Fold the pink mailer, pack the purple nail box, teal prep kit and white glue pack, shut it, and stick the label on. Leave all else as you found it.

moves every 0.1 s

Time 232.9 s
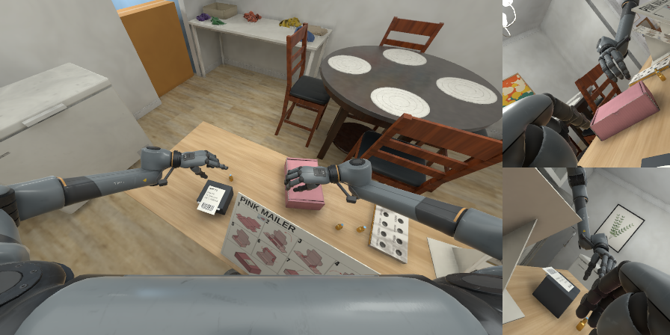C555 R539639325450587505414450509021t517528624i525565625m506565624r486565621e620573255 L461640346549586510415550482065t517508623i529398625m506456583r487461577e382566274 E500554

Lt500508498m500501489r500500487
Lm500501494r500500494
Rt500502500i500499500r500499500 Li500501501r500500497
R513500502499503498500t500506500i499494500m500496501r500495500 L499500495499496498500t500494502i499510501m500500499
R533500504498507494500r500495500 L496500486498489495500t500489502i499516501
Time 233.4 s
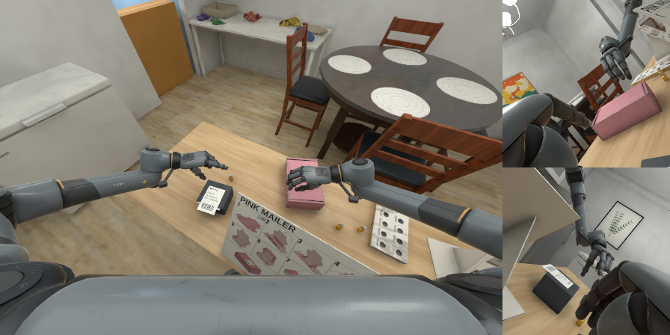C555 R543639326453588505413452512015t517532624i525562625m506563625r486562621e621572254 L461640344551586512417552478064t517510623i528402625m506457575r487460567e382566272 E500554

R547500505498509492500t500506500i499494500m500495500r501494500 L494500479497485494500t500488501i499511500
R549500505498510491500t500505500i499494500m500494500r501494500 L494500477497484494500t500488500i499509500
R549500506497510491500t500505500i499494500m500494500r501494500 L494500478497484493500t500490500i499511500
R549501508497510491500t500505500i499493500m500494500r501494500 L494501479497484493500t500489500i499512500
R549501508498510491500t500505500m500494500 L494501480497484494500t500488500i499511500
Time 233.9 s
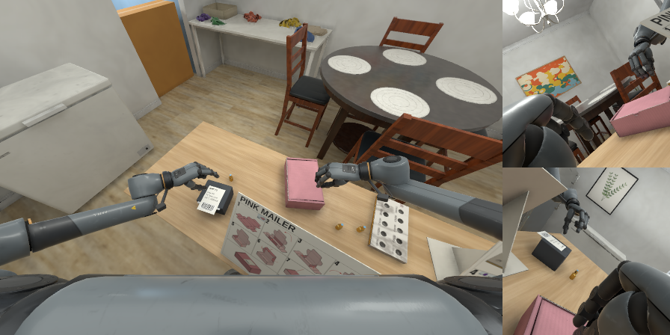C555 R570640330469595508410468530000t517539624i524553626m506554625r487553621e625560249 L458640333555580523435559452036t517491624i526421625m506457575r487460567e375568253 E500554

R548501508498510491500t501509497i499493497m500497498 L494501480497484494500t500490500i499512500
R548501507497510491500t502518493i499489495m500494497 L494501479497484493500t500491500i499510500
R548501506497510491500i499491496 L495501478497484493500t500493500
R535500505498507493500t502511496i499493497m500497499 L494502479497483494500t500492500
R516500503t501503499i500497499m500499500 L494503479497483494500t500498499i500506499r500500499
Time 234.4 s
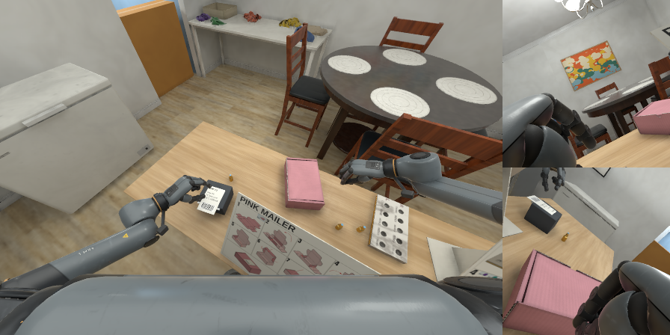C555 R593640333484598508413482545000t516543623i524552625m506551624r487552621e626553247 L454640322556575535460561432017t517478624i525433625m506457575r487460567e377577226 E500554

R503500501500501499500t501502499i500498499 L494504479497484493500t501489497i499514496m500500497r500500497
Rm500499500 L494504480497484493500t499497500i500499500m500499500r500499500
L494503480497484494500t500494499i500502499m500500499r500499500
L494503479497483494500t499502501i500492502m500500502r500500502
L495504480497484493500m500500501
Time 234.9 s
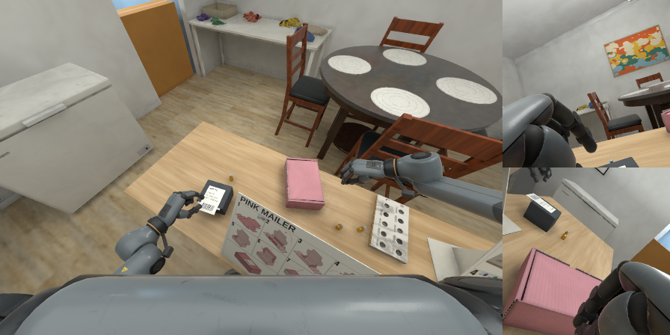C555 R593640333485598508413483546000t516542623i524553625m506551624r487552621e627553247 L451642311552571547491560420010t517473623i525436624m506456575r487460567e394586197 E500554

L495504480497484493500
R500500500 L495504480497484494500
L494504480497484494500
L496502486498488495500
L498501494
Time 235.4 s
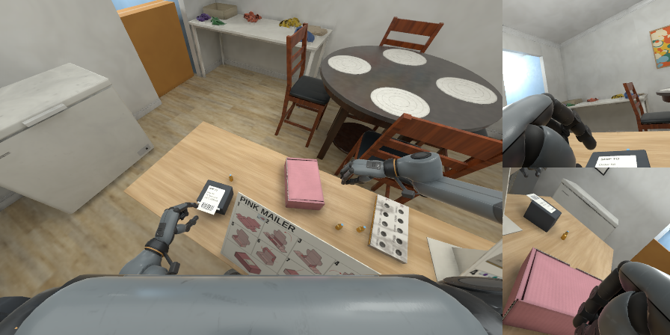C555 R593640333484598508413482546000t516542623i524553625m506551624r487552621e626553247 L448644303546568557518556419013t517474623i525433625m506456575r487460567e416587178 E500554

Rt500503499
L499501500500500500500
L500500500
hold
L503513500504500499500
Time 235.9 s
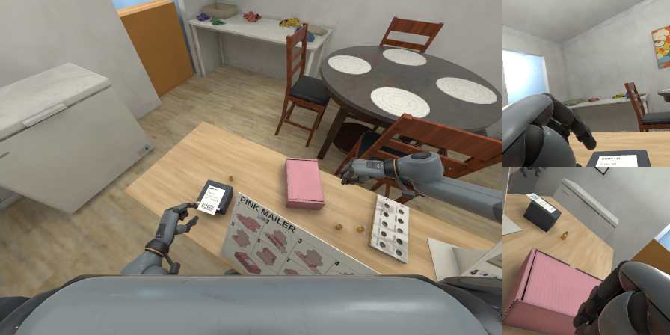C555 R593640333485598508413483546000t516542623i524552625m506551624r487552621e627552247 L448644302546568558518556419013t517474623i525433625m506456575r487460567e417586178 E500554

L506535500511500496500
L507542504512500496500
L507534510509500497500
R499500501 L507520514505500498500
L506507513
